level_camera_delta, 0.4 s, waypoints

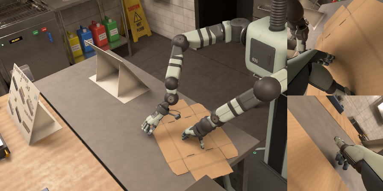R -105 1088 1210, -15 99 -5, -92 -15 -36, 0, tips 54 80 67, 19 56 83, 4 59 87, -11 55 83. L 89 1077 1104, -1 100 1, 63 2 -78, 81, tips 12 11 103, 18 -89 104, 3 -90 105, -11 -90 102. Base. Camera 1090, -8 58 81, 99 14 0

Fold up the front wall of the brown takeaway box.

R499522500499500502500t500500500i500500500m500500500r500500499 L502511497497499496500t501500500i500500500m496499501
